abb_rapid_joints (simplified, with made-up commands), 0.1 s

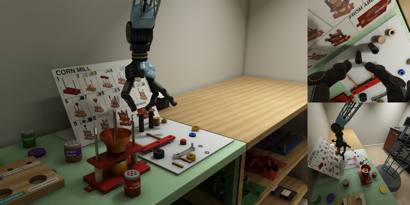R joints 17 72 -21 71 30 42 102, 763 -393 115, 0 0 -100, -86 -51 0, 32, tips 0 -29 176, 30 125 157, 0 26 178, -30 125 157. Torso joints 810. Camera 320 546 431, 37 -89 -28, -92 -38 -1
MoveAbsJ [17.3,71.7,-21.0,71.4,30.2,42.5,101.9], v10, fine, tool0;
g_MoveTo 31.8;
Set_thumb [0.0,-29.1,175.8];
Set_index [30.3,125.0,156.6];
Set_middle [0.0,26.0,178.1];
Set_ring [-30.3,124.6,156.7];
Set_torso [810.4];

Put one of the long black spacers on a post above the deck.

MoveAbsJ [17.5,73.1,-20.7,70.5,30.4,41.8,101.8], v60, fine, tool0;
g_MoveTo 31.9;
Set_thumb [0.0,-28.5,176.3];
Set_index [30.3,124.9,156.7];
Set_middle [0.0,26.4,178.2];
Set_ring [-30.3,125.5,157.0];
